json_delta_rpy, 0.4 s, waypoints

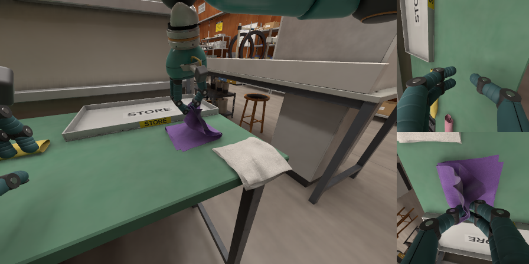R 527 -183 83, 24 -18 -95, 0 98 -18, 0, tips 0 -4 146, 12 9 147, -12 8 147. L 417 109 88, 61 -6 -79, -79 -6 -61, 22, tips 0 20 145, 12 -19 146, -12 -19 146. Base. Head -26 29. Camera 190 -40 206, 79 -38 -48, -44 -90 0

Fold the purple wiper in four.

{"right": {"position": {"x": 0.0, "y": 24.6, "z": -25.7}, "rotation": {"roll": -9.1, "pitch": 0.0, "yaw": 0.0}, "thumb": {"thumb_x": 0.0, "thumb_y": 12.0, "thumb_z": -6.0}, "index": {"index_x": 0.0, "index_y": -8.6, "index_z": -3.7}, "middle": {"middle_x": 0.0, "middle_y": -9.9, "middle_z": -4.0}}, "left": {"position": {"x": -0.3, "y": 0.1, "z": 0.0}, "thumb": {"thumb_x": 0.0, "thumb_y": 0.7, "thumb_z": 0.0}, "index": {"index_x": 0.0, "index_y": 0.1, "index_z": 0.1}, "middle": {"middle_x": 0.0, "middle_y": -0.5, "middle_z": 0.0}}, "base": {"forward": 0.2, "left": -0.1, "turn_left": 0.0}, "head": {"pan": 0.1, "tilt": 0.0}}
